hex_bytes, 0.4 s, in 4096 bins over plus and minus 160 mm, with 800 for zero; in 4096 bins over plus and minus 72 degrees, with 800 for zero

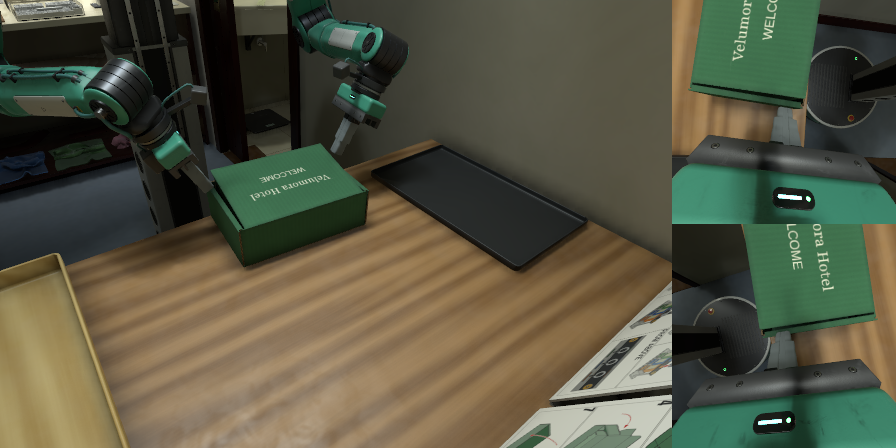R -223 420 660, 40 89 24, 52 0 -85, 0. L 19 419 814, -40 88 -25, -52 0 85, 0. Base. Camera 1279, 2 61 80, 100 -4 0

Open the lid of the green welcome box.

7F27FA7FA800800800FFF80F7F7808800800800FFB800800800
